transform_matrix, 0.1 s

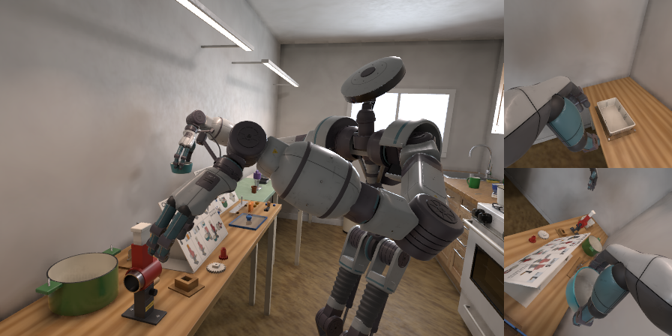R 637 -602 1206, 17 -11 -98, 57 82 1, 100, tips 21 -2 154, 30 117 155, 6 120 154. L 914 299 1201, 31 -29 -90, -69 -72 -1, 68, tips 21 -14 153, 30 -102 155, 6 -102 155. Base. Camera 1051 881 1453, -47 -87 -17, -88 47 4
right matrix: -0.803 0.571 0.172 0.637 0.560 0.821 -0.113 -0.602 -0.206 0.006 -0.979 1.206; gripper: 0.100; thumb: 0.021 -0.002 0.154; index: 0.030 0.117 0.155; middle: 0.006 0.120 0.154
left matrix: 0.649 -0.695 0.311 0.914 -0.630 -0.719 -0.293 0.299 0.427 -0.006 -0.904 1.201; gripper: 0.068; thumb: 0.021 -0.014 0.153; index: 0.030 -0.102 0.155; middle: 0.006 -0.102 0.155
base: 0.000 0.000 0.000

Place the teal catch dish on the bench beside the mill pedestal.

right matrix: -0.803 0.571 0.173 0.637 0.559 0.821 -0.113 -0.601 -0.207 0.006 -0.978 1.207; gripper: 0.085; thumb: 0.022 0.017 0.156; index: 0.030 0.104 0.156; middle: 0.006 0.111 0.154
left matrix: 0.649 -0.694 0.311 0.913 -0.630 -0.719 -0.293 0.300 0.427 -0.005 -0.904 1.201; thumb: 0.022 -0.013 0.153
base: 0.007 0.008 0.000
